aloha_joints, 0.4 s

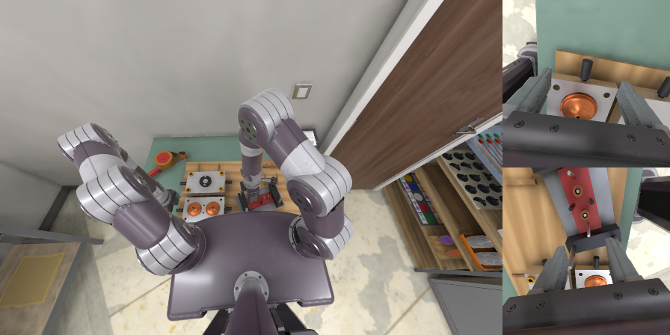R joints -36 30 26 122 -5 1 -56, 283 -28 183, 1 0 -100, -99 -13 -1, 54. L joints 38 46 33 111 0 -10 -131, 274 354 93, 0 0 -100, 100 -5 0, 94. Torso joints 908. Base. Camera 8 -3 916, 49 -4 -87, -8 -100 0
[0.656, 0.802, 0.567, 1.934, 0.008, -0.167, -2.281, 1.00, -0.626, 0.527, 0.462, 2.133, -0.086, 0.010, -0.985, 0.58, 0.908, 0.000, 0.000, 0.000]

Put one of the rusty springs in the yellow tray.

[0.659, 0.802, 0.567, 1.933, 0.007, -0.167, -2.283, 1.00, -0.376, 0.349, 0.904, 1.886, -0.276, -0.002, -1.147, 0.58, 0.908, 0.000, 0.000, 0.000]
